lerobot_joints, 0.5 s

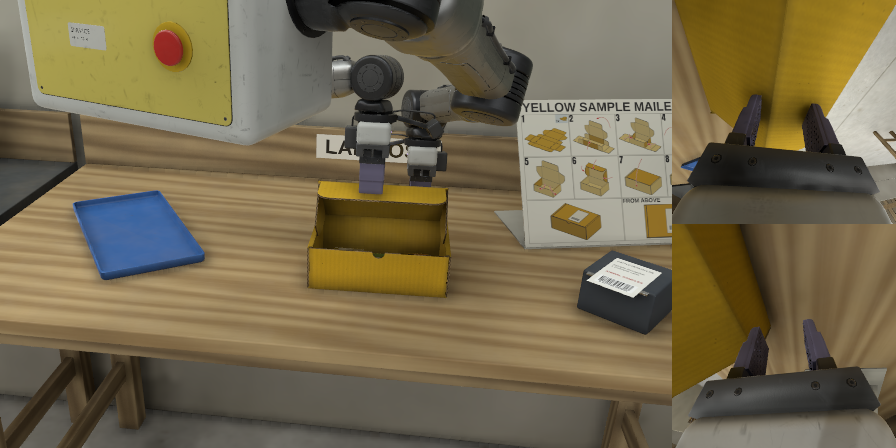R joints 63 8 -87 48 74 -83 -70, 585 -87 98, -20 -8 -98, 91 37 -21, 45. L joints 54 8 -79 97 64 -96 16, 385 -73 193, -16 -6 -99, -92 -36 17, 53. Torso joints 493. Base. Camera -629 -515 608, 82 41 -41, 46 -89 2
{"right_j1.pos": 62.8, "right_j2.pos": 8.4, "right_j3.pos": -87.4, "right_j4.pos": 48.4, "right_j5.pos": 74.4, "right_j6.pos": -82.8, "right_j7.pos": -70.4, "right_grip.pos": 48, "left_j1.pos": 53.7, "left_j2.pos": 8.1, "left_j3.pos": -79.0, "left_j4.pos": 97.2, "left_j5.pos": 64.2, "left_j6.pos": -95.9, "left_j7.pos": 15.6, "left_grip.pos": 56, "t1.pos": 493.4, "forward.pos": 0.0, "left.pos": 0.0, "turn_left.pos": 0.0}

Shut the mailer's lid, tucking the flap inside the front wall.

{"right_j1.pos": 57.1, "right_j2.pos": 5.5, "right_j3.pos": -88.0, "right_j4.pos": 43.5, "right_j5.pos": 71.3, "right_j6.pos": -77.3, "right_j7.pos": -70.9, "right_grip.pos": 48, "left_j1.pos": 53.0, "left_j2.pos": 8.0, "left_j3.pos": -80.3, "left_j4.pos": 95.4, "left_j5.pos": 62.2, "left_j6.pos": -94.3, "left_j7.pos": 14.4, "left_grip.pos": 68, "t1.pos": 493.2, "forward.pos": -0.1, "left.pos": 0.1, "turn_left.pos": 0.0}
